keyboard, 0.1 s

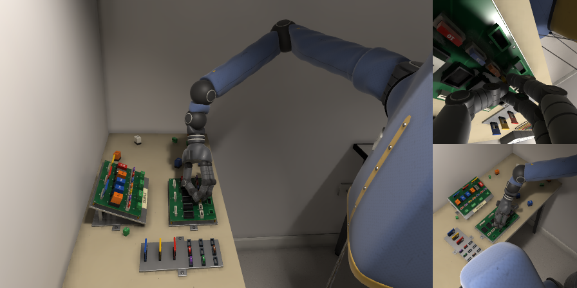R -12 698 923, 9 82 -57, 82 -38 -42, 0, tips 0 -5 175, 15 11 178, -15 4 175. Base. Camera 748, 3 47 88, 100 -7 0

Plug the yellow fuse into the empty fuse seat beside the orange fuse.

> f1 l1 index 0 1 0
